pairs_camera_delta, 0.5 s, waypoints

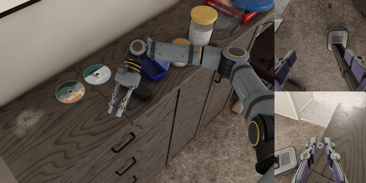R -74 64 921, -34 94 -9, -91 -31 27, 17. L -7 568 362, 1 63 77, 3 -77 63, 106. Camera 846, -1 -63 -77

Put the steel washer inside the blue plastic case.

R: position x=+49 y=-95 z=+69 rotation rx=+25.1 ry=+18.0 rz=-9.0 grip=-2 | L: position x=+0 y=+0 z=+0 rotation rx=+0.1 ry=+0.0 rz=+0.0
